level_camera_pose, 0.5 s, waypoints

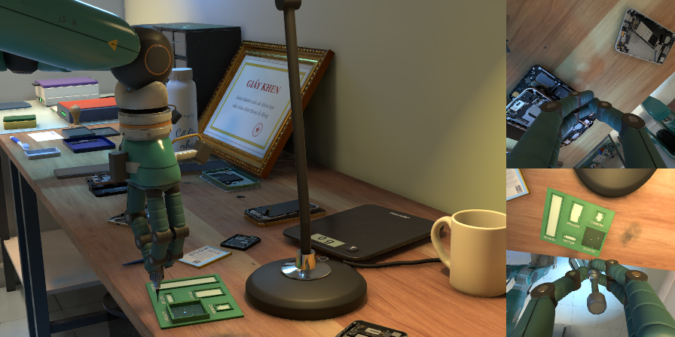R -125 303 782, 0 100 0, 61 0 -80, 4, tips 0 -11 145, 12 10 146, -12 11 146. L -250 339 1356, -20 95 -24, -34 -30 -89, 0, tips 0 5 145, 12 -3 147, -12 -5 146. Base. Camera 391, -1 25 97, 100 2 0
R469576445500600500561500420004t500500500i500500500m500500500 L437585589480595476466470411000t500500500i500500500m500500500 B500500500

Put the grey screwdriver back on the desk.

R469576445500600500560500420000t500521489i500485493m500482492 L439584584487596476483474405056t500538503i500458502m500462503
